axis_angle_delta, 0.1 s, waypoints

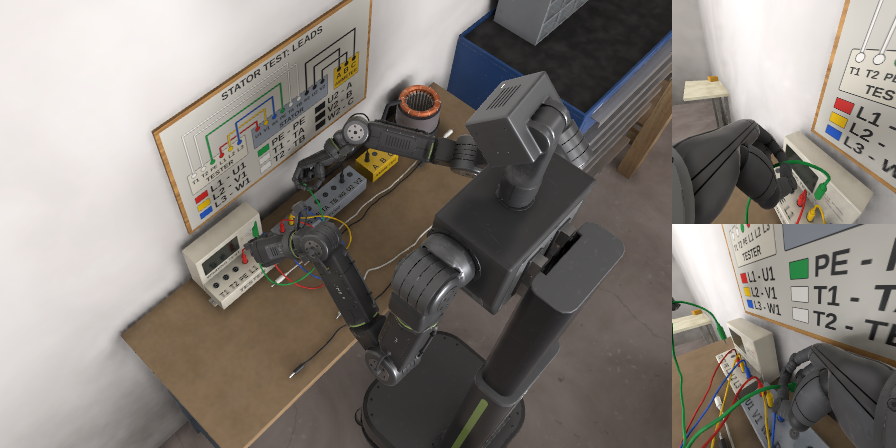R 543 65 993, -36 63 -69, 87 50 0, 0, tips 15 35 89, 18 44 90, 5 38 53, -8 36 47, -19 35 42. L 481 278 1080, 69 -20 -70, -29 -96 0, 0, tips 16 -33 89, 16 -42 90, 6 -38 53, -8 -36 47, -18 -35 43. Base. Camera -180 704 2383, 37 -38 -85, -72 -70 1

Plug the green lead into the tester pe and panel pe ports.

right position: 0.0 0.0 0.0; rotation: -0.64 -0.70 -0.32 0.5; thumb: 0.1 0.9 -0.5; index: -0.1 -0.8 -0.5; middle: 0.0 -0.1 0.0; ring: 0.0 0.0 0.0; little: 0.1 0.0 0.0
left position: 0.0 0.0 0.0; rotation: -0.50 0.41 -0.76 0.6; gripper: 0.0; thumb: 0.3 -2.1 -1.4; index: 0.5 2.0 -1.6; middle: 0.0 0.0 0.0; ring: 0.0 0.0 0.0; little: 0.1 0.0 0.0
base: 0.0 0.0 0.0
